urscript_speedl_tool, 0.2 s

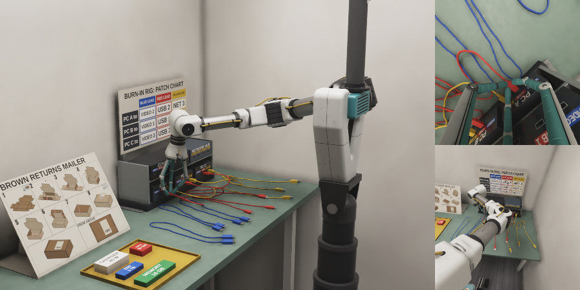R -182 723 2093, -14 99 7, -94 -16 30, 10, tips 0 -6 199, 15 9 201, -8 6 201. Base. Camera 781, 0 25 97, 100 0 0

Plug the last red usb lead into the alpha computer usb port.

speedl(in_tool([-0.007, 0.034, 0.000, -0.40, -0.10, 0.01]), a=5)
rq_move(230)
set_thumb([0.000, 0.000, 0.000])
set_index([0.000, 0.000, 0.000])
set_middle([0.000, 0.000, 0.000])
set_base([0.000, 0.000, 0.00])
